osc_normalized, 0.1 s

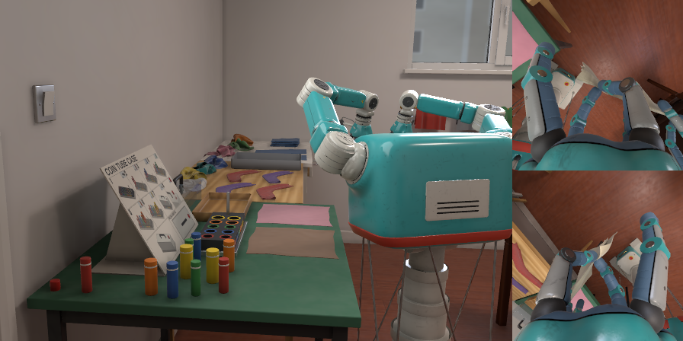R 560 -208 195, 25 4 -97, -96 10 -24, 0, tips 0 -10 120, 75 0 122, 0 1 118, -75 0 122. L 524 -21 193, 25 -2 -97, 96 -10 25, 0, tips 0 10 120, 75 0 121, 0 -1 118, -75 0 122. Base. Camera -1198 827 481, 95 -25 -19, -25 -97 1

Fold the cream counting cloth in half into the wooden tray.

[0.000, 0.000, 0.000, 0.000, 0.000, 0.000, 1.00, 0.000, 0.000, 0.000, 0.000, 0.000, 0.000, 0.000, 0.000, 0.000, 0.000, 0.000, 0.000, 0.000, 0.000, 0.000, 0.000, 0.000, 0.000, 1.00, 0.000, 0.000, 0.000, 0.000, 0.000, 0.000, 0.000, 0.000, 0.000, 0.000, 0.000, 0.000, 0.073, 0.000, -0.001]
